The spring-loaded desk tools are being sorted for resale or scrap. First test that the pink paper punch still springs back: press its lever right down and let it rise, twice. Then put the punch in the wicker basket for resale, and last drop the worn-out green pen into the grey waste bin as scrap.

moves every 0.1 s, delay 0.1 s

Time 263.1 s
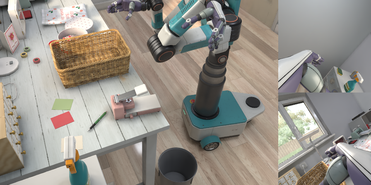C545 R475673568444521420417478552093t515490622i521603619m504605623r487605619l472601598e539741632 L547622436424536446441496581093t515510622i521396619m504395623r487394619l472398598e523672489

hold
Lt507496501i500497499m500499500
L501500500t534477501i501491496m500490498r500496499
R500500500 Lt556447489i503477487m500481494r498486493l497496497
Lt550422469i505471479m500466482r497477486l494491493
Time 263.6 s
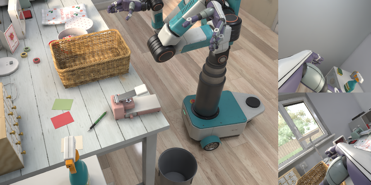C545 R475674568444521420417478552093t515490622i521603619m504605623r487605619l472601598e539741632 L547622436424537446441496581081t563476619i523380611m504380619r486385615l470396597e523672489

R501499500 L500499500t514414455i504475478m501470481r496472478l491485487
Lt485435462r497480482l492486485
Lt480467481i501497497m500491491l495494494
Lt488491496i499506506m500495496r499496495l498498497
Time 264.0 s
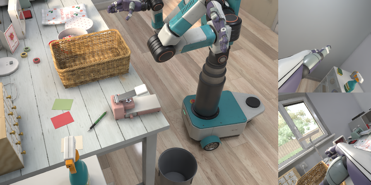C545 R475673568444521420417478552093t515490622i521603619m504605623r487605619l472601598e539741631 L547622436424537446441496581027t563400576i526361594m505355602r483361596l461382584e523671489

Lt495507507i494524520m499512510r500506505l499502502
Lt491522512i491552527m499566522r501542523l501517513
Lt481535510i492570519m501596502r506588510l510557516
Lt470543499i498562505m503588473r508594478l516576495
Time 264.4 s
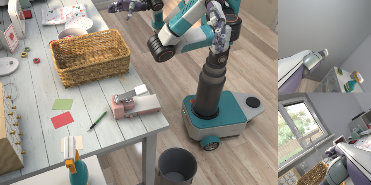C545 R475673568444521420417478552093t515490622i521603619m504605623r487605619l472601598e539741631 L547622436424537447441496581000t545425588i517425623m506433617r487427616l467420603e523671489

Lt473535495i500534498m500548466r506561466l515563474
Lt484521494m500515484l513529473
Lt493508497i500503499m501504492r501505492l507508485
Lt498503497i500501500r500503492l503503493
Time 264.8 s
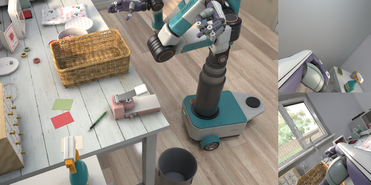C545 R475673568444521420417478552093t515490622i521603619m504605623r487605619l472601598e539741631 L547622436424537446441496581000t524453582i517446620m506462589r491467584l480467574e523671489

Lt497502498i500502500r500502494
L500499499499500499500i500504499
L499498497497501497500
L497496495495502495500e504506492
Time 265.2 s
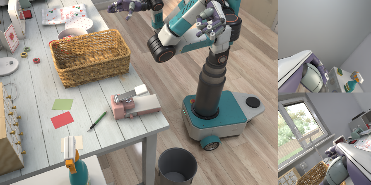C545 R475673568444521420417478552093t515490622i521603619m504605623r487605619l472601598e539741631 L546621435424537446442500582000t522455580i518450619m506463587r491468579l481468571e524672488

L496495493493503494500e506509488
L494494492491503492500e507512487
L492493491489504490500e508513486
L491492490487505489500e510515484
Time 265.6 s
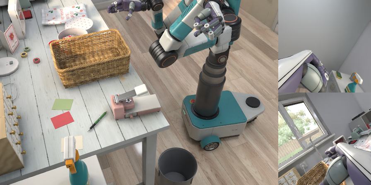C545 R475674568444521420417478552093t515490622i521603619m504605623r487605619l472601598e539741632 L543618431427539445448520583000t522455580i518450619m506463587r491468579l481468571e527677483

L489491490485506487500e513517481
R501499500 L487491490484507485500e515518479
L483492491483508484500e518519478
L480493493481509483500e521519478
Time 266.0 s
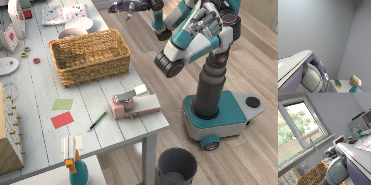C545 R475674568444521420417478552093t515490622i521603619m504605623r487605619l472601598e539741631 L536615427430542442465551579000t522455580i518450619m506463587r491468579l481468571e533684473

L479494495480510481500e523520477
L476497497480512480500e526518476
L474500498480513479500e530517475
L474503501480514479500e533516476
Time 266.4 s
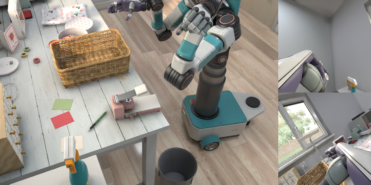C545 R475674568444521420417478552093t515490622i521603619m504605623r487605619l472601598e538741631 L527614425433545441494576565000t522455580i518450619m506463587r491468579l481468571e545692463

L474506504480516479500e535514476
R501500501 L474510508481517478500e537511477
L475514511482518478500e539508477
R500499500 L475518513483520478500e539505479
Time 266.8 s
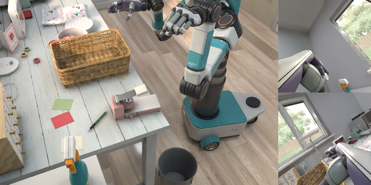C545 R475673568444521420418478552093t515490622i521603619m504605623r487605619l472601598e539741632 L514620430435551444539586533000t522455580i518450619m506463587r491468579l481468571e560696453

L476524515484521479500e541503481
R500499499 L480528517486521479500e543500482
L482535518488522479500e543498484
R500500500 L482542517491522480500e542499487
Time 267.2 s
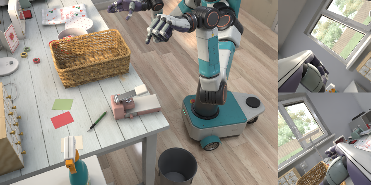C545 R475674568444521420417478552093t515490622i521603619m504605623r487605619l472601598e539741632 L505634437436561453570572499000t522455580i518450619m506463587r491468579l481468571e579697444

L485546515495520482500e538498491
R501499501 L489545514497517484500e535497493
L492543513499515486500e531495495
L494541514500514487500e529492495
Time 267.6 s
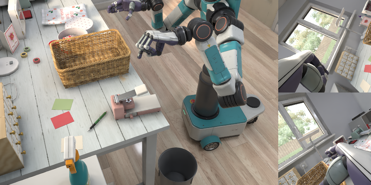C545 R475674568444521420417478552093t515490622i521603619m504605623r487605619l472601598e539741632 L500652443441572464581555479000t522455580i518450619m506463587r491468579l481468571e594695441

R500499500 L496537514501514488500e525490496
L497534514503513489500e522488496
L499531514504511490500e519486497
L500528514504510491500e516486497
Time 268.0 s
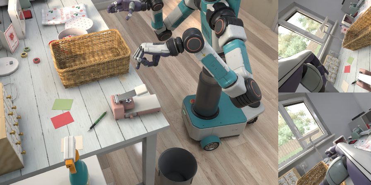C545 R475673568444521420417478552093t515490622i521603619m504605623r487605619l472601598e539741631 L499668450449583477584542464000t522455580i518450619m506463587r491468579l481468571e604690439

L501524513504510492500e511487498
L500522512504509493500e509487498
L500518512504507494500e508487498
L501516511503505495500e505490499
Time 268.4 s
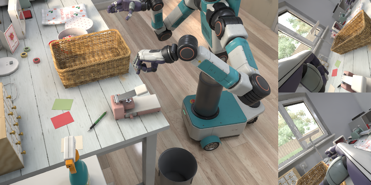C545 R475673568444521420417478552093t515490622i521603619m504605623r487605619l472601598e539741631 L499678456456589488583535456000t522455580i518450619m506463587r491468579l481468571e609685438

L501513509503505496500e505490499
L501510507503504496500e503491499
L500508506503503497500e501494499
L500505504502502498500e502496499
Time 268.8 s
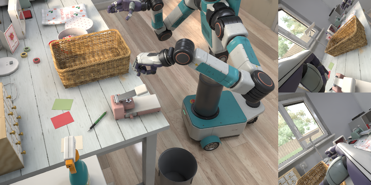C545 R475674568444521420417478552093t515490622i521603619m504605623r487605619l472601598e539741631 L500684459461592495582532452000t522455580i518450619m506463587r491468579l481468571e610681438

L501504502501501499500e501497500
Le502498500
L501499501
hold
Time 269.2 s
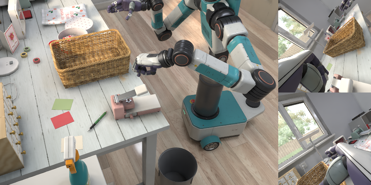C545 R474674568444521420417478552093t515490622i521603619m504605623r487605619l472601598e538741631 L500685460461592495582532452000t522455580i518450619m506463587r491468579l481468571e611680438

hold
hold
R500500501
L500501501
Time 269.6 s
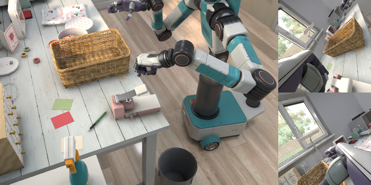C545 R475673568444521420417478552093t515490622i521603619m504605623r487605619l472601598e538741631 L500684460461592495582532452000t522455580i518450619m506463587r491468579l481468571e611680438

L501504500
L502510498
L503518496
L505524495
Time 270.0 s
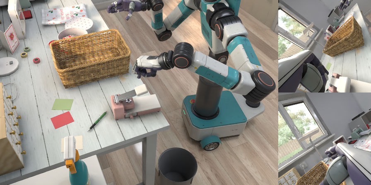C545 R475673568444521420418478552093t515490622i521603619m504605623r487605619l472601598e538741631 L500689459461592495581532452000t522455580i518450619m506463587r491468579l481468571e611684438

L504526496
L503524497
L502520498
L501518500
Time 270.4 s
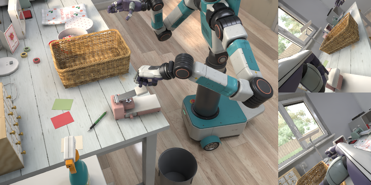C545 R475673568444521420417478552093t515490622i521603619m504605623r487605619l472601598e538741631 L502699458461592495582532452000t522455580i518450619m506463587r491468579l481468571e613694441

L501517501
L502520501
R499500500 L501522500
L500522500
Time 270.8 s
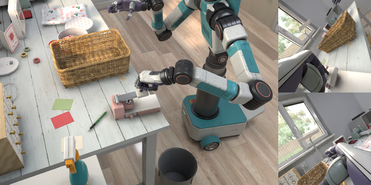C545 R475673568444521420417478552093t515490622i521603619m504605623r487605619l472601598e538741631 L502706458460592495581533452000t522455580i518451619m506463587r491468579l481468571e615699442

L500519499i500499500
L500516499
L500513499
R500500499 Li500499500
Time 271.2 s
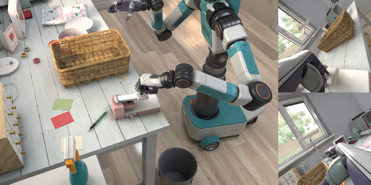C545 R475673568444521420418478552093t515490622i521603619m504605623r487605619l472601598e539741631 L502708458459591495581534452000t522455580i518451619m506463587r491468579l481468571e616701443

hold
R499500499 L499513500i500499501
R499500498 Li500500501
L499511499
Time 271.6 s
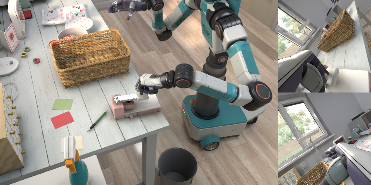C545 R475673568444521420417478552093t515490622i521603619m504605623r487605619l472601598e539741631 L502708458459591495581534452000t522455580i518451619m506463587r491468579l481468571e616701443

L499508499
L499501499i500499500
L499491499i500498500
L499483500
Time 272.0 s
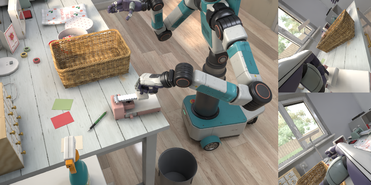C545 R475673568444521420417478552093t515490622i521603619m504605623r487605619l472601598e538741631 L502704458460592495581533452000t522455580i518450619m506463587r491468579l481468571e615699443

L499480500
L500480500
L501484501
L500489500i500501499
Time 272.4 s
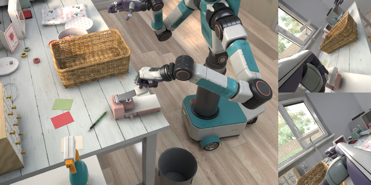C545 R475673568444521420417478552093t515490622i521603619m504605623r487605619l472601598e538741631 L502698458461592495582532452000t522455580i518449620m506463587r491468579l481468571e613694441

L500498500
L500506500i500501500
R500500500 L501513500
L501518500
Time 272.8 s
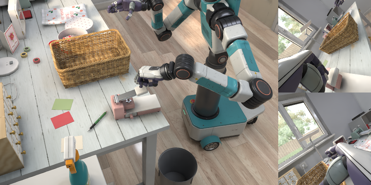C545 R475673568444521420417478552093t515490622i521603619m504605623r487605619l472601598e538741631 L502700458461592495582532452000t522455580i518450619m506463587r491468579l481468571e613695441

L500519501
L500521500
L500523500
L500523500
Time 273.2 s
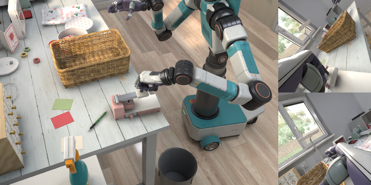C545 R475673568444521420418478552093t515490622i521603619m504605623r487605619l472601598e538741631 L502707458460592495581533452000t522455580i518451619m506463587r491468579l481468571e615700443

L499520499
L499516499i500498501
L499515499
L499514499
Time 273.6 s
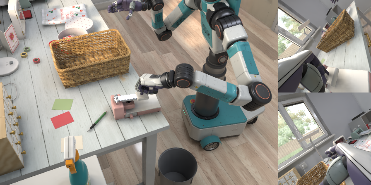C545 R475673568444521420418478552093t515490622i521603619m504605623r487605619l472601598e539741631 L502708458459591495581534452000t522455580i518451619m506463587r491468579l481468571e616702444

L498510499
L498502499
L499490499i499497501
L499479499
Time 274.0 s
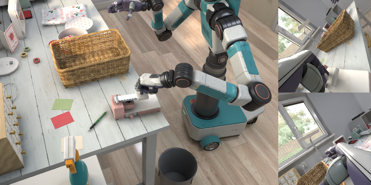C545 R475674568444521420418478552093t515490622i521603619m504605623r487605619l472601598e538741631 L502706458460592496581533452000t522455580i518451619m506463587r491468579l481468571e615700443

L499475500
L499475500500502500500
L498477500501506503500i500501500
L496482498502510506500i500502499
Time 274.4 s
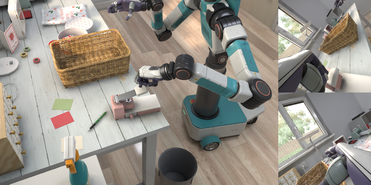C545 R475673568444521420418478552093t515490622i521603619m504605623r487605619l472601598e538741631 L501694458458591499577535447000t522455580i517448620m506463587r491468579l481468571e612694441

L495491497503513508500
L494496497503515509500e494505501
L494499497503515510500
L494498497502515509500
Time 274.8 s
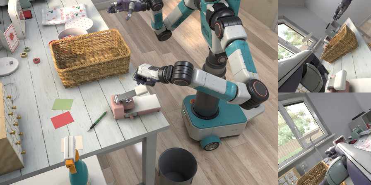C545 R475673568444521420417478552093t515490622i521603619m504605623r487605619l472601598e539741631 L499692457447584513559547434000t522455580i518450619m506463587r491468579l481468571e609696441

L492499497501516507500
L491498498499517504500
L492498499496516499500
L492498499492513494500
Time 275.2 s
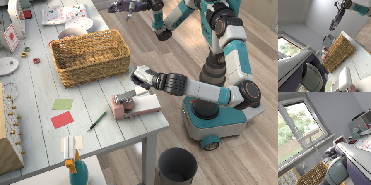C545 R475673568444521420418478552093t515490622i521603619m504605623r487605619l472601598e539741631 L495692456448583523541547422000t522455580i518450619m506463587r491468579l481468571e599694440

L494497500490510490500
L495497500489508489500
L496497500489508489500
L495497500488508488500
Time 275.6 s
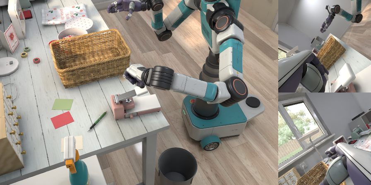C545 R475673568444521420418478552093t515490622i521603619m504605623r487605619l472601598e539741631 L493692456465592515535528411000t522455580i518450619m506463587r491468579l481468571e585690441

L495497501488508488500
L495498501489507489500
L495498501490506490500
L496498501492506492500
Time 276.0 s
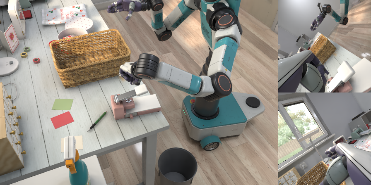C545 R475673568444521420418478552093t515490622i521603619m504605623r487605619l472601598e539741631 L491691456482598502528507404000t522455580i518450619m506463587r491468579l481468571e570686444

L498498501494504494500e486490504
L499499500496502497500
hold
hold
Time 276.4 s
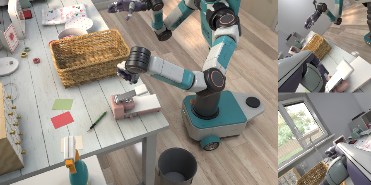C545 R475673568444521420417478552093t515490622i521603619m504605623r487605619l472601598e539741631 L491691456488599497524500403000t522455580i518450619m506463587r491468579l481468571e566683446

L500499500500500500500
hold
hold
R501499500
